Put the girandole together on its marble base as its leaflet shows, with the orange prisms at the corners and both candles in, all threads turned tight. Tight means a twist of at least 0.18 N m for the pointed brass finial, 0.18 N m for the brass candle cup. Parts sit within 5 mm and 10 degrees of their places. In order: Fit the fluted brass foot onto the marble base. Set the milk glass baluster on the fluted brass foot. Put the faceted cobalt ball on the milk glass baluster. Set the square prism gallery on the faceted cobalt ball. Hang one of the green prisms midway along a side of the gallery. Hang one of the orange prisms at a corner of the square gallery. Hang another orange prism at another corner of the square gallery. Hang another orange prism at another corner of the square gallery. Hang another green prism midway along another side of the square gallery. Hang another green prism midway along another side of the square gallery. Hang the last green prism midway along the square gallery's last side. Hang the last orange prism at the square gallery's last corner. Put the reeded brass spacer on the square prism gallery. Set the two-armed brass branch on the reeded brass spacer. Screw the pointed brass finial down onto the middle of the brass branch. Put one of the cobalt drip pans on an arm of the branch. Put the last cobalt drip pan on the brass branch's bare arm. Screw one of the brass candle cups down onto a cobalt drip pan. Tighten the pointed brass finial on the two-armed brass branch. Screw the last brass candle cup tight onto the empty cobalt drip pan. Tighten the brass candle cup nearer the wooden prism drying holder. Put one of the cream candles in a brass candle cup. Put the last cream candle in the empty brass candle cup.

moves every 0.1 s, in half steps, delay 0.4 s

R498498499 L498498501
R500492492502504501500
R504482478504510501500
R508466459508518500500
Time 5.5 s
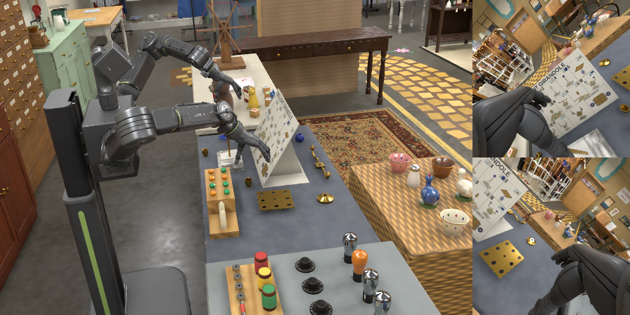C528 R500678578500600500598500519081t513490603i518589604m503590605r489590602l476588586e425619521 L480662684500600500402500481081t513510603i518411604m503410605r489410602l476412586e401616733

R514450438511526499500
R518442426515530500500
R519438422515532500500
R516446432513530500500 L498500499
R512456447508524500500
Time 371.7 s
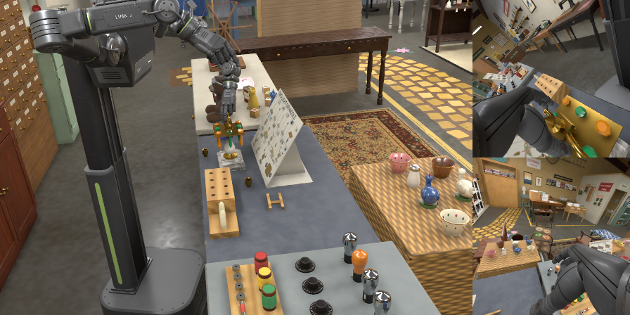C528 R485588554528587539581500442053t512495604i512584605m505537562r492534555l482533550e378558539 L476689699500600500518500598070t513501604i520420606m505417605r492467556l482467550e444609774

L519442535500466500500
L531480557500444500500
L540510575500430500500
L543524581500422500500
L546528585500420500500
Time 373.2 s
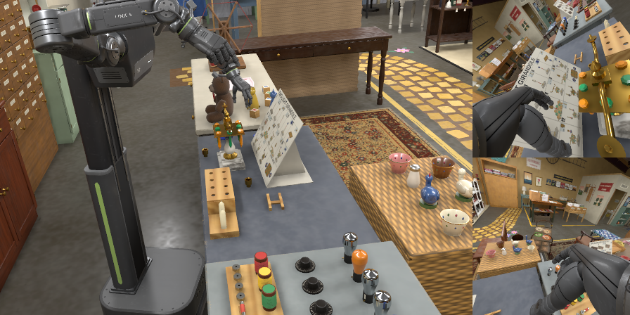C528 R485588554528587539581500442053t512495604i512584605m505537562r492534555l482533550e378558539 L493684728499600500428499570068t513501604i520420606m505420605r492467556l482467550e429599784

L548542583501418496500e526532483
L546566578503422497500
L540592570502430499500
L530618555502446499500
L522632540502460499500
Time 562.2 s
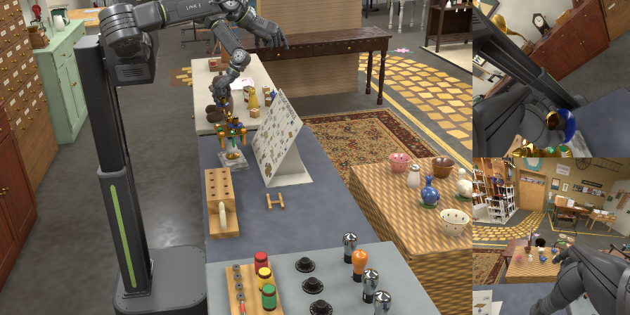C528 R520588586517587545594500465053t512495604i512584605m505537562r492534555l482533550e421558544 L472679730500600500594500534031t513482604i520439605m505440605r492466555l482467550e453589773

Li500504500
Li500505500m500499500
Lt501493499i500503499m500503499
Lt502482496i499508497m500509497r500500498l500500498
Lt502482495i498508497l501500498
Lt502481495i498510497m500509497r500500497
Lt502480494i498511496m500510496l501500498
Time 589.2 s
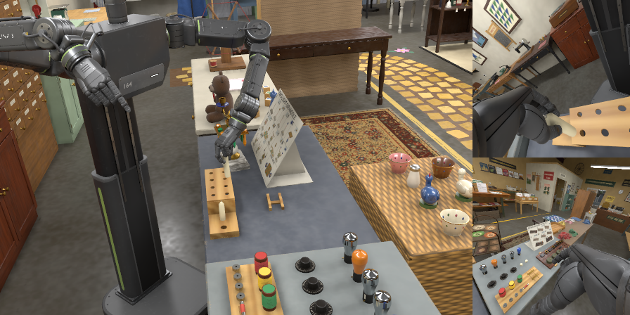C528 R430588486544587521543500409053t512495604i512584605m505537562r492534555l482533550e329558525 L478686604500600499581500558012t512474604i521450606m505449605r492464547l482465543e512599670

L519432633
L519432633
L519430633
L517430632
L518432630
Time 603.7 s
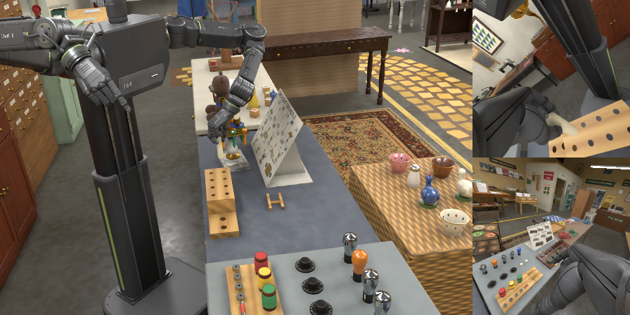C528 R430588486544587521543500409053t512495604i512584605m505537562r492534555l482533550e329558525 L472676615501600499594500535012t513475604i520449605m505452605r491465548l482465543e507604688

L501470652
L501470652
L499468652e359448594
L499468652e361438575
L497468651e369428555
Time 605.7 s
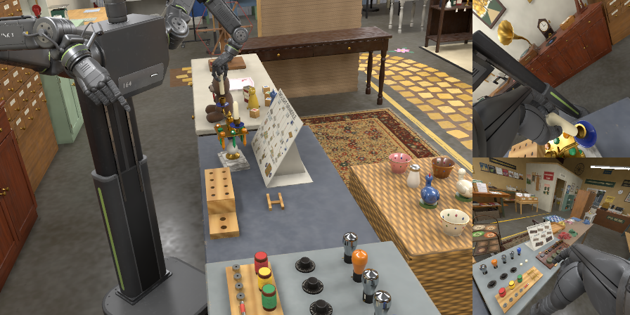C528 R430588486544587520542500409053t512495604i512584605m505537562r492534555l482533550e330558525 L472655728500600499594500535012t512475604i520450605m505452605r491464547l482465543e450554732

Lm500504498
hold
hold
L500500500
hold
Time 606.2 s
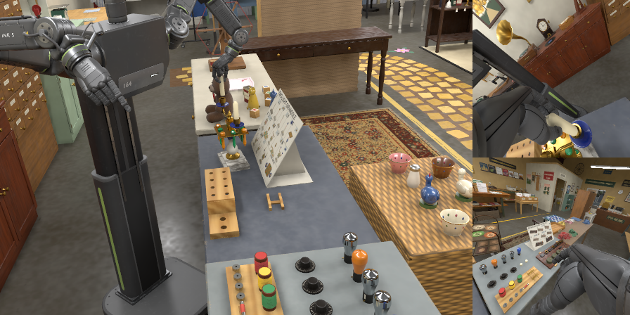C528 R430588486544587520542500409053t512495604i512584605m505537562r492534555l482533550e330558525 L472657729500600500594500535013t512476605i520450606m505452605r491464547l482465543e451555732

hold
L495508496501500498500
L493516494502500499500
L493520494t503487496
L497518497
L498516499
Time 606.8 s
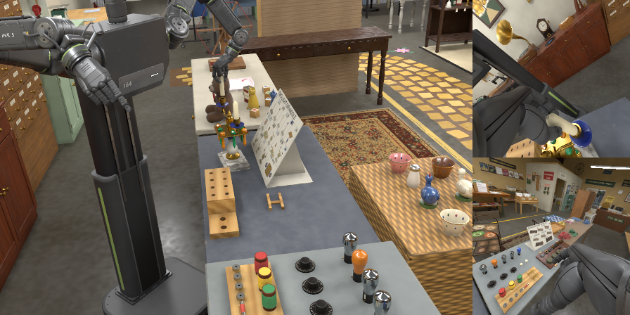C528 R430588486544587520542500409053t512495604i512584605m505537562r492534555l482533550e330558525 L472657729500600500594500535013t512476605i520450605m505452605r491464547l482465543e451555732

L498514501
L498510501
hold
L498502499501500498500
hold
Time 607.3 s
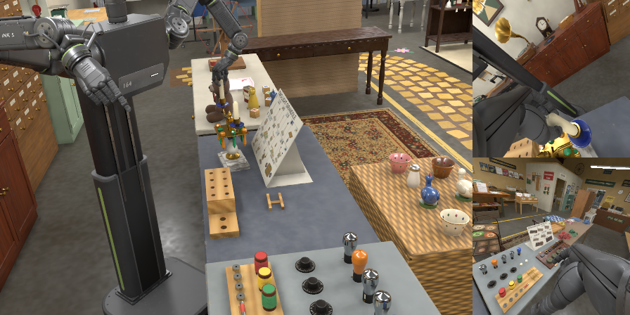C528 R430588486544587520542500409053t512495604i512584605m505537562r492534555l482533550e330558525 L472660729500600501594499535013t513476604i520449605m505452605r491464547l482465543e453556732

hold
hold
hold
L499506502
L499512502
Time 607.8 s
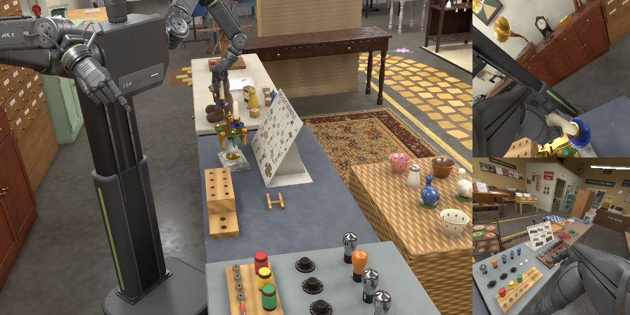C528 R430588486544587520542500409053t512495604i512584605m505537562r492534555l482533550e330558525 L472662729501600502594498535013t513476604i520449605m505452605r491464547l482465543e453557732

L500516500
L498518499
hold
hold
hold
hold
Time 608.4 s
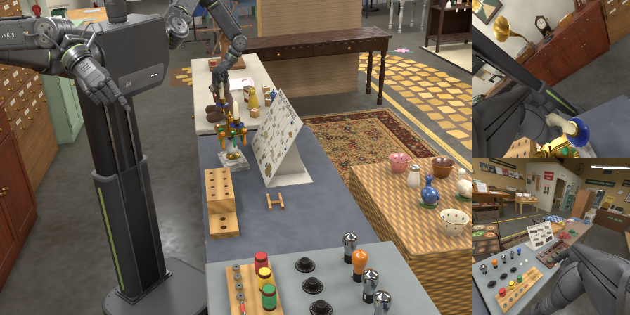C528 R430588486544587520542500409053t512495604i512584605m505537562r492534555l482533550e330558525 L472663729501600502594498535013t513476604i520449605m505452605r491464547l482465543e454558733

hold
Lt501491498i499507498m500503499
Lt500497499i500502499m500501499
L500500500t500501500i500499500m500499500
Lt500501500i500499500m500498500
Lt500502500i499498500m500498500
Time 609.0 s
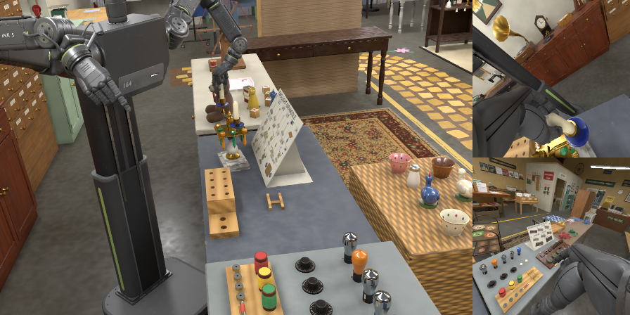C528 R430588486544587520542500409053t512495604i512584605m505537562r492534555l482533550e330558525 L472665728501600502594498535013t513476604i520449605m505452605r491464547l482465543e455559733

Lt500502500i500498500m500497500
L498500501t500505500i500494500m500493500r500501501l500501501
Lt500510500i500489500m500486500r500502503l500500502
Lt500514500i500485500m500482500r500501505l500501503
Lt500510500i500488500r500501504l501502505
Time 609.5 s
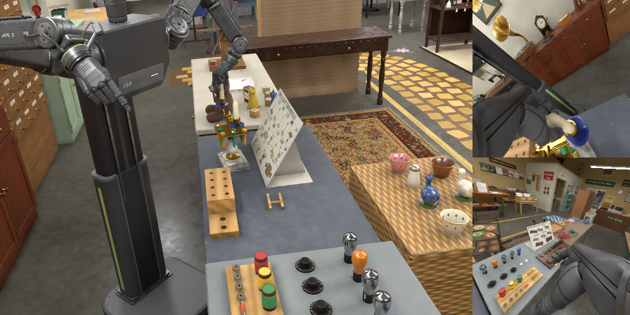C528 R430588486544587520542500409053t512495604i512584605m505537562r492534555l482533550e330558525 L472665728501600502594498535017t512478605i520447605m505450605r491464547l482465543e455559733

hold
Lr500500502l500500502
Lr500500502l500500502
hold
Lr500500502
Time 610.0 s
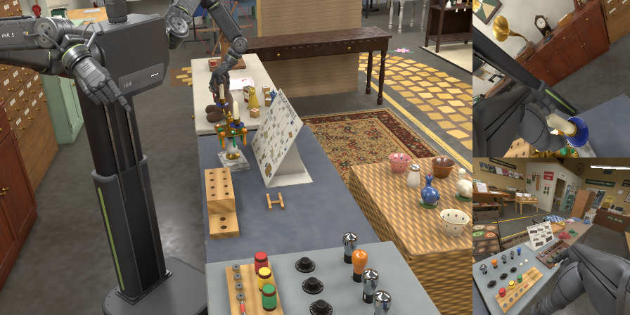C528 R430588486544587520542500409053t512495604i512584605m505537562r492534555l482533550e330558525 L472665729501600502594498535048t512492605i520431605m505431605r492466552l482467547e455559733

hold
L500496500
L500478500
L501456498
L504434487
L509422469
L523426444
L534436422
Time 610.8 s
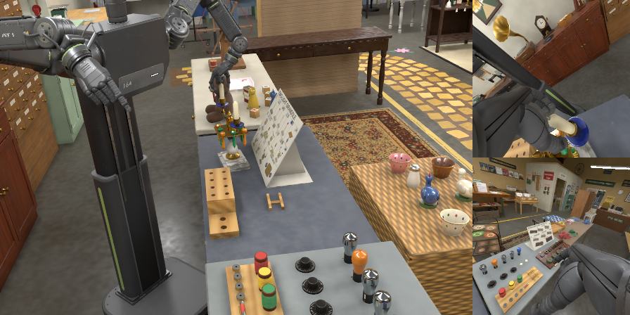C528 R430588486544587520542500409053t512495604i512584605m505537562r492534555l482533550e330558525 L472664729501600502594498535050t512493605i520430605m505430605r492466555l482467550e455559733

L543448404
L548458395e531494488
L548464395
L544468400e544498486
L535474417e543494481
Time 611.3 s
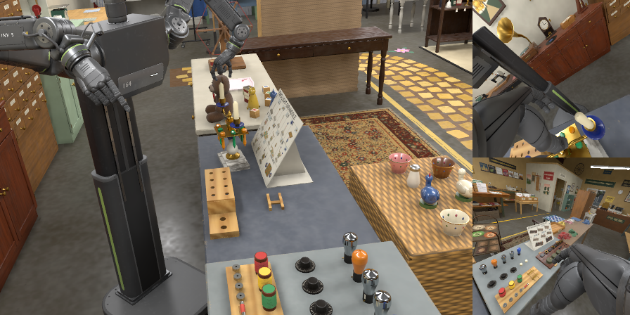C528 R430588486544587520542500409053t512495604i512584605m505537562r492534555l482533550e330558525 L476650719501600502594498535050t512493605i520430605m505429605r492466555l482467550e450552730

L526480435e536494484
L514488458e524496488
hold
hold
hold
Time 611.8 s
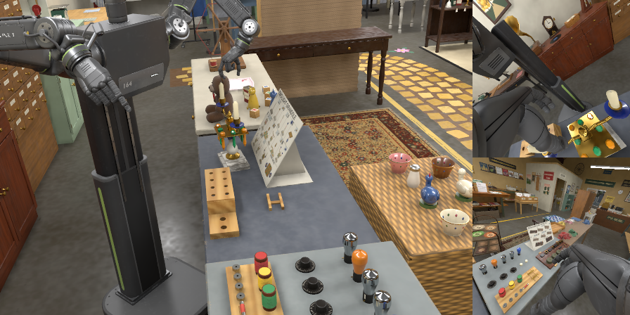C528 R430588486544588520542500409053t512495604i512584605m505537562r492534555l482533550e330558525 L485643700501600502594498534050t512493605i520430605m505429605r492466555l482467550e457550728

hold
hold
hold
hold
hold
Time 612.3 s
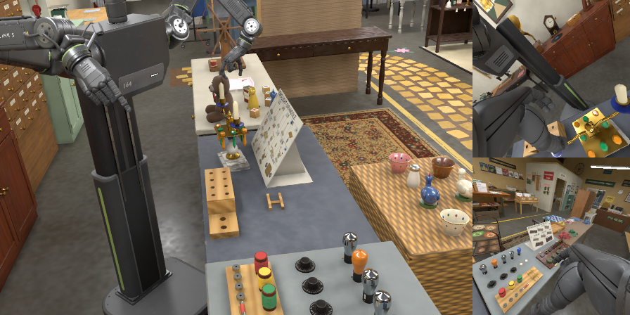C528 R430588486544587520542500409053t512495604i512584605m505537562r492534555l482533550e330558525 L486642697501600502594498535050t512493605i520430605m505429605r492466555l482467550e460550726

hold
hold
hold
hold
hold
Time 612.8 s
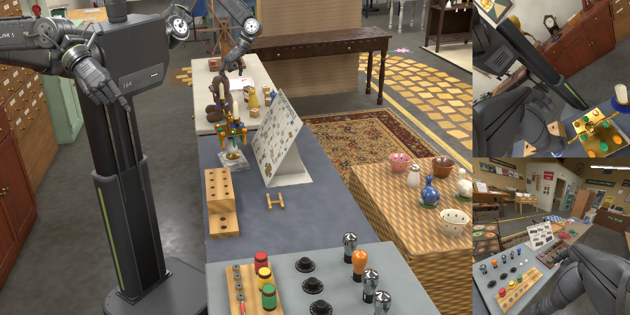C528 R430588486544587520542500409053t512495604i512584605m505537562r492534555l482533550e330558525 L486642696501600502594498535050t512493605i520430605m505429605r492466555l482467550e460550726

hold
hold
hold
hold
hold
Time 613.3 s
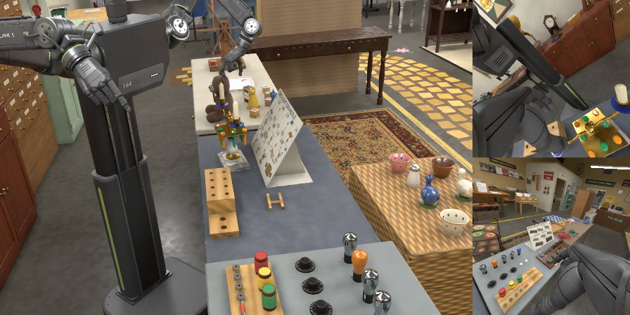C528 R430588486544587520542500409053t512495604i512584605m505537562r492534555l482533550e330558525 L486642697501600502594498535050t512493605i520430605m505429605r492466555l482467550e460550726

done
